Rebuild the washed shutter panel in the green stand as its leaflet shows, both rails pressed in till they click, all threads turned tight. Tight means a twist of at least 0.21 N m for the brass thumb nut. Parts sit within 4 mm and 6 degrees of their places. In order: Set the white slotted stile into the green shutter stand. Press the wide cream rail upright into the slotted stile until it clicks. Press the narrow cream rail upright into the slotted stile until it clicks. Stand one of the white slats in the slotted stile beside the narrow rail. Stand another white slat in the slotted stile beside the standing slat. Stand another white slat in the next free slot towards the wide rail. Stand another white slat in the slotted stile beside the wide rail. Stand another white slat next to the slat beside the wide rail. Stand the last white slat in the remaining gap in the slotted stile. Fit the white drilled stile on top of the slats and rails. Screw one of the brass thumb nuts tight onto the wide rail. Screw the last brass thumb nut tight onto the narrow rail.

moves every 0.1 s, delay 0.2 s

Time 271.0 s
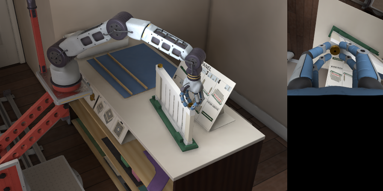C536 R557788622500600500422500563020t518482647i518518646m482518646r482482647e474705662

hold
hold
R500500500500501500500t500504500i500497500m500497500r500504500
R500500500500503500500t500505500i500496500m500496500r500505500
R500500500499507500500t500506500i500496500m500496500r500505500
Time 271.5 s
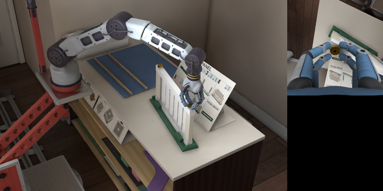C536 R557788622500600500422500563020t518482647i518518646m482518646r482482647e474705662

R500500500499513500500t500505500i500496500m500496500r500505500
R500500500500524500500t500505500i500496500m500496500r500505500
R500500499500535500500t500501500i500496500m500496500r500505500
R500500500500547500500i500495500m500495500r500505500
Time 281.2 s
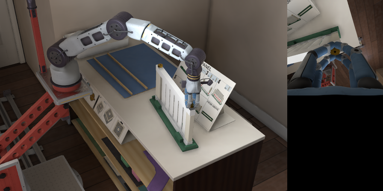C536 R557788621500600500499500400000t519493646i518504646m482506646r482495646e474705662

R500500500500561500500
R500500500500561500500
R500500500499561500500
R500500500499561501500
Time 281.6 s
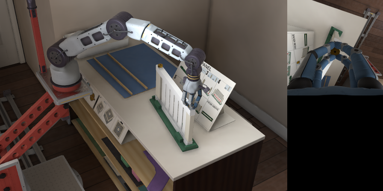C536 R557788621500600500425500434000t519493646i518504646m482506646r482495646e474705662

R500500500500557500500
R500500500500537500500
R500499500500516500500t500509495i500486493m500487493r500512494
Rt500508497i500489495m500489495r500510496
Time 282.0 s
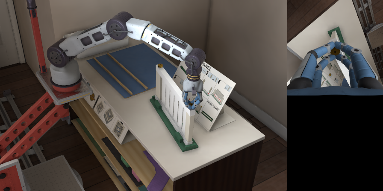C536 R557788621500600500401500511000t519493646i518504646m482506646r482495646e474705662

hold
hold
R500500500500498500500t499504498i500496498m500495498r500504498
R500500500500497500500t500499500i500502500m500501500r500499500
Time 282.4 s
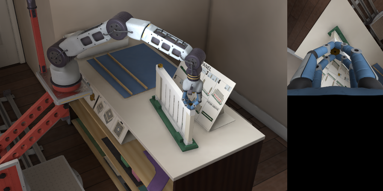C536 R557788621500600500403500525000t519493647i518505646m482507646r482495646e474705662

R500499500500493500500t500496500i500505500m500504500r500495500
R500498500500487500500t500494500i500507500m500506500r500493500
R500496500500476500500t500492500i500510500m500509500r500489501
R500494500500465500500t500492500i500512500m500509500r500489501
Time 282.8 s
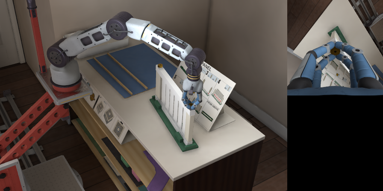C536 R557788621500600500402500518001t519491647i518508646m482509646r482492646e474705662

R500493500500453500500i500507500m500506500r500494500
R500493500500445500500i500503500m500502500
R500495500501440500500
R500497500501439500500i500499500
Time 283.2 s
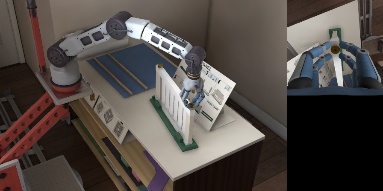C536 R557786621500600500406500466021t519482647i518519646m482518646r482482647e474704662

R500499500500439500500
R500499500500440500500
R500500500500440500500
R500501500501439500500
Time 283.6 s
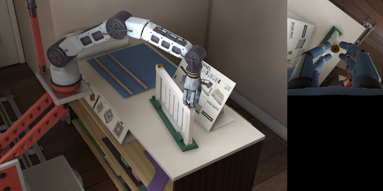C536 R557784621500600500463500407020t519482647i518518646m482518646r482482646e474704662

R499500500501439500500
R500500500500439500500
R500500500500439500500
R500500500500439500500
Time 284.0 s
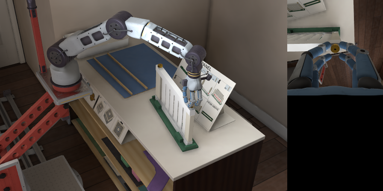C536 R557785621500600500544500410020t519482647i518518646m482518646r482482646e474704662

R500500500501439500500
R500500500501440500500
R500501500500440500500
R500500500500439500500
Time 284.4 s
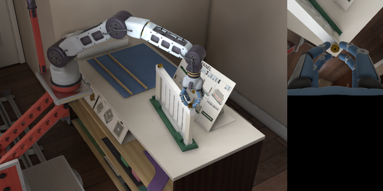C536 R557784621500600500596500473020t519482647i518518646m482518646r482482646e474704662

R500499500500439500500
R500500500500439500500
R500500500500439500500
R500500500501439500500
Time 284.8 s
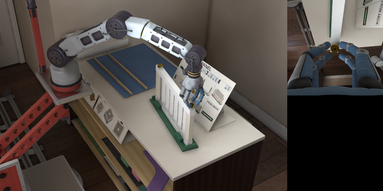C536 R557785621500600500585500553020t519482647i518518646m482518646r482482646e474704662

R500503500501439500500
R500504500500439500500
R500506500500440500500
R500508500500440500500
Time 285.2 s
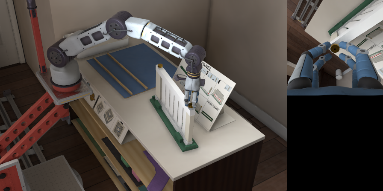C536 R557785621500600500517500599020t519482647i518518646m482518646r482482646e474704662

R500508500500439500500
R500505500500443500500
R500502500500462500500
R500501500
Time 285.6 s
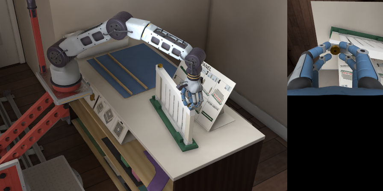C536 R557788621500600500438500578020t519482647i518518646m482518646r482482646e474705662

hold
hold
R500500500500501500500t500504500i500497500m500497500r500503500
R500500500500503500500t500505500i500495500m500495500r500504500
R500500500500507500500t500505500r500504500
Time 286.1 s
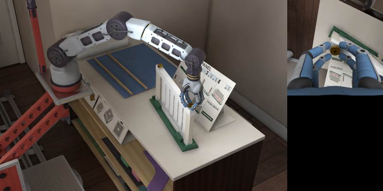C536 R557788621500600500422500562020t519482647i518518646m482518646r482482646e474705662

R500500500500513500500t500505500i500495500m500495500r500504500
R500500500500524500500t500505500i500495500m500495500r500504500
R500500500500535500500t500505500i500495500m500495500r500504500
R500500500500547500500t500505500i500495500m500495500r500504500
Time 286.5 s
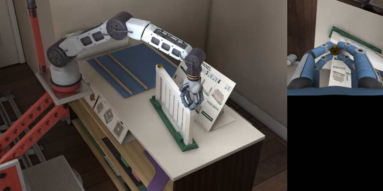C536 R557788621500600500430500572007t519488647i518512647m482512647r482487646e474705662

R500500500500555500500t499505500i500495500m500495500r500505500
R500500500500560500500t499501500i500499500m500498500r500501500
R500500500500561500500t500505497i500494497m500493496r500506497
R500501500499561500500t500509495i500488494m500487493r500512494
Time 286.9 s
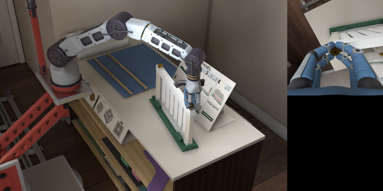C536 R557788621500600500490500599000t519493648i518508647m482509647r482490647e474705662

R500500500499561500500t500512494i500484492m500483491r500516492
R500499500500561500500m500485493
R500499500500561500500
R500499500500560500500
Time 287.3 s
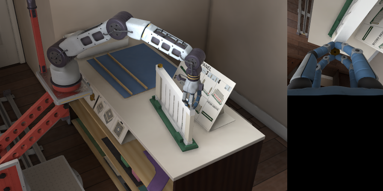C536 R557789621500600500567500574000t519494646i518506646m482506645r482494645e474705662

R500499500500560500500
R500499500500561500500
R500499500500561500500
R500499500499561500500
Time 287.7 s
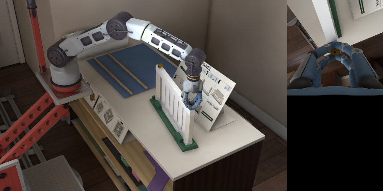C536 R557789621500600500600500500000t519494646i518505646m482506646r482494645e474705662

R500499500499561500500
R500499500500561500500
R500500500500561500500m500485493
R500500500500561500500
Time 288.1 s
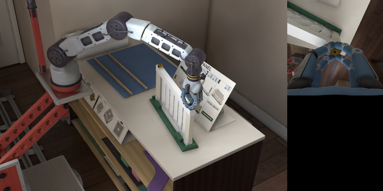C536 R557789621500600500566500425000t519494646i518505646m482506646r482494645e474705662

R500499501499561500500
R499499500500561500500
R500499501500560500500
R500500500500561500500
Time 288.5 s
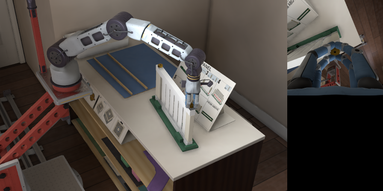C536 R557789621500600500488500401000t519494646i518505646m482506646r482494645e474705662

R500499501499561500500
R500499500500561500500t499511495
R500499500500560500500
R500500500500561500500
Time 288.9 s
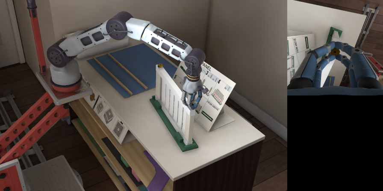C536 R557789621500600500418500442000t519494646i518505646m482506646r482494645e474705662

R500499500500557501500
R500500500500538500500
R500500500500516500500t499509495i500488494m500488494r500510495
Rt500507497i500490496m500490496r500508497
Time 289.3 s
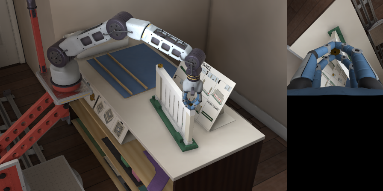C536 R557789621500600500402500518000t519494646i518506646m482506646r482494645e474705662

hold
hold
R500500500500499500500t499503498i500496498m500496498r500503499
R500499500500497500500t499499500i500501500m500501500r500498501
R500499500500493500500t499495500i500505500m500505500r500494501
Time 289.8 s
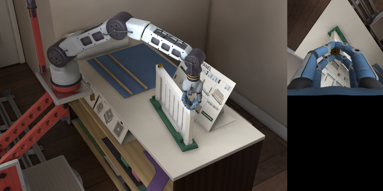C536 R557789621500600500403500524000t519494646i518506646m482506646r482494645e474705662

R500498500500487500500t500494500i500506500m500506500r500493501
R500496500500476500500t500495500m500505500r500493500
R500494500500465500500t500495500i500507500m500506500r500493500
R500493500500453500500t500494500i500507500m500507500r500493500
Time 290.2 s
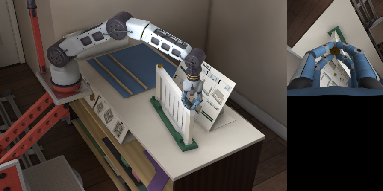C536 R557788621500600500401500511006t519488646i518511646m482511646r482488646e474705662

R500493500500445500500r500496500
R500495500500440500500r500499500
R500497500500439500500
R500499500501439500500
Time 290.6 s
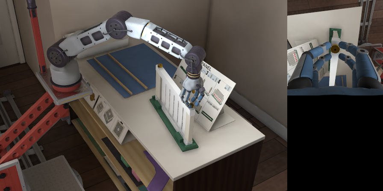C536 R557785621500600500415500447019t519482646i518517646m482518646r482481646e474704662

R500500500501440500500
R500501500500440500500
R500500500500439500500
R500499500500439500500
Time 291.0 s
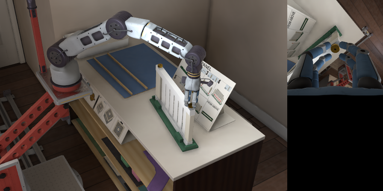C536 R557785621500600500483500402020t519482646i518518646m482518646r482482646e474704662

R500500500501439500500
R500500500500440500500
R500501500500440500500
R500500500500439500500
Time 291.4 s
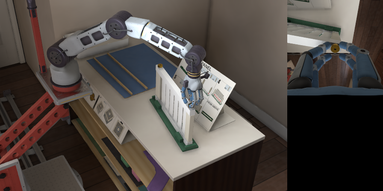C536 R557785621500600500562500422020t519482646i518518646m482518646r482482646e474704662

R500500500501439500500
R500500500501439500500
R500500500500440500500
R500500500500439500500
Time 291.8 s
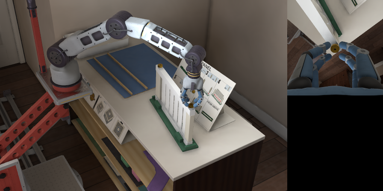C536 R557785621500600500600500493020t519482646i518518646m482518646r482482646e474704662

R500500500500439500500
R500500500500439500500
R500500500500440500500
R500502500500440500500
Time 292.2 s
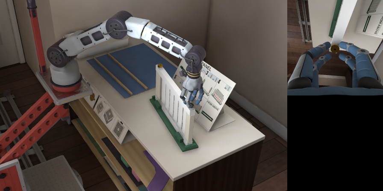C536 R557785621500600500572500570020t519482646i518518646m482518646r482482646e474704662

R500504500501439500500
R500506500501439500500
R500508500500439500500
R500508500500439500500
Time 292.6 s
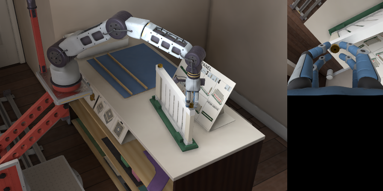C536 R557786621500600500496500600020t519482646i518518646m482518646r482482646e474704662

R500505500500443500500
R500503500500463500500
hold
R500500500500497500500
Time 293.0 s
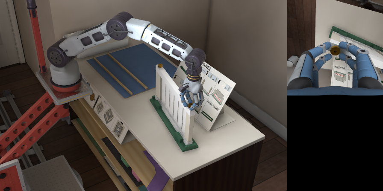C536 R557789621500600500426500567020t519482646i518518646m482518646r482482646e474705662

hold
hold
hold
R500500500500502500500t500503500i500498500m500497500r500502500
R500500500500503500500t500505500i500496500m500496500r500504500
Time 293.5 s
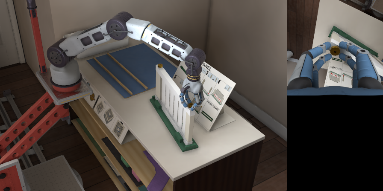C536 R557789621500600500422500562020t519482646i518518646m482518646r482482646e474705662

R500500500500507500500m500496500
R500499500500513500500t500505500i500496500m500496500r500504500
R500499500500524500500t500505500i500496500m500496500r500504500
R500500500500535500500t500505500i500496500m500496500r500504500
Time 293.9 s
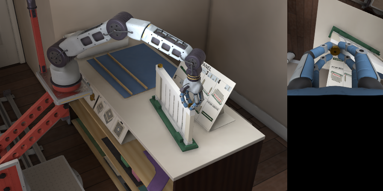C536 R557789621500600500426500567012t519487646i518515646m482515646r482485646e474705662

R500500500500548500500t500505500i500496500m500496500r500504500
R500500500499557500500t500505500i500496500m500496500r500504500
R500500500499562500500t500499500i500501500m500496500r500504500
R501500500500563500500t500503499i500497499m500496499r500503499
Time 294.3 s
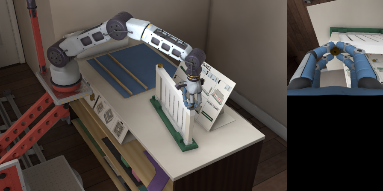C536 R557788621500600500471500596002t519492647i518510646m482511647r482490646e474705662

R500500500500564500500t500508496i500490496m500490495r500509496
R500500500500564500500t500513494i500484493m500485492r500514493
R500500500500563500500i500485493m500484492r500514493
R500500500500563500500m500486494
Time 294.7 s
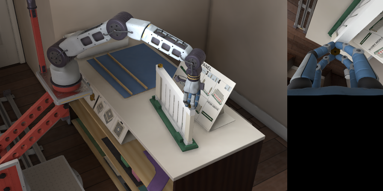C536 R557789621500600500555500584000t519494646i518507645m482507646r482494645e474705662

R500500500499563500500t499511495
R500499500499564500500
R501499500500564500500m500486493
R500500500500564500500
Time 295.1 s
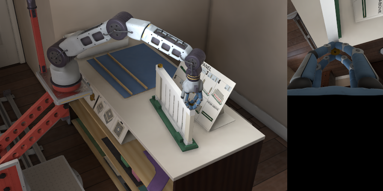C536 R557789621500600500599500512000t519495646i518506645m482506646r482495645e474705662

R500500500500563500500
R500500500500563500500
R500500500500563500500
R500500500499564500500
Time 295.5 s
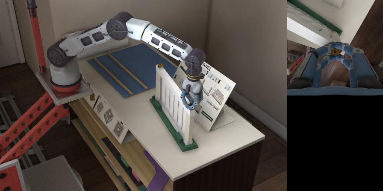C536 R557789621500600500573500432000t519495646i518506645m482506645r482495645e474705662

R500500500499564500500
R500499500500563500500
R500499500500563500500
R500500500500563500500
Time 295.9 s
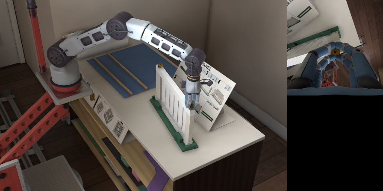C536 R557789621500600500494500400000t519495646i518506645m482506645r482495645e474705662

R500500500499564500500
R500500500500560500500
R500500500500539500500
R500500500500516500500
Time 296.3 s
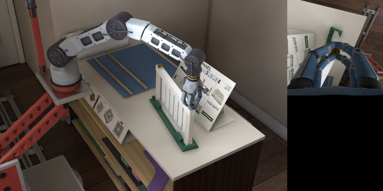C536 R557789621500600500420500440000t519495646i518506645m482506645r482495645e474705662

hold
hold
R500499500500524500500
R500500500500543500500
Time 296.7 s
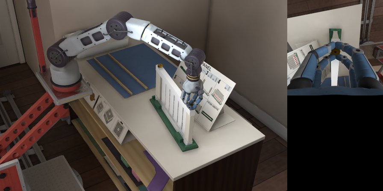C536 R557789621500600500408500461000t519495646i518506645m482506645r482495645e474705662

R500500500500536500500
R500500500500516501500
hold
R500500500500500500500
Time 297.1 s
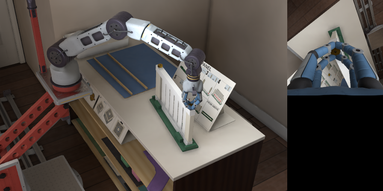C536 R557789621500600500400500501000t519495646i518506645m482507646r482495645e474705662

hold
hold
R500500500500514500500
R500499500500526500500
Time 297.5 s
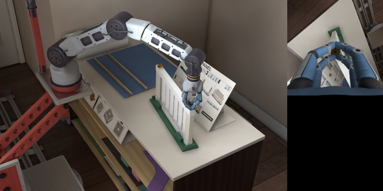C536 R557789621500600500400500502000t519495646i518506645m482507646r482495645e474705662

R500499500500522500500
hold
R500500500500502500500
hold
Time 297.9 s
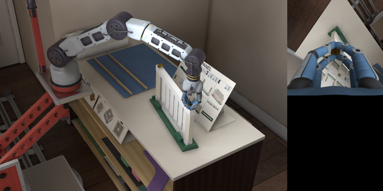C536 R557789621500600500403500526000t519495646i518506645m482507646r482496645e474705662

hold
R500500500500499500500t500509495i500489495m500487494r500510495
R500499500500497500500t500501498i500498499m500496498r500500499
R500499500500493500500t500491500i500508501m500507500r500490501
R500498500500488500500t499488501i500512502m500511501r500487502
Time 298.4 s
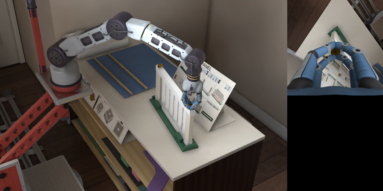C536 R557789621500600500403500525000t519494646i518506645m482507646r482496645e474705662

R500495500500477500500i500513502m500511501r500486502
R500494500500465500500t500495500i500509501
R500493500501454500500i500503500m500502500r500497500
R500493500501447500500r500501500
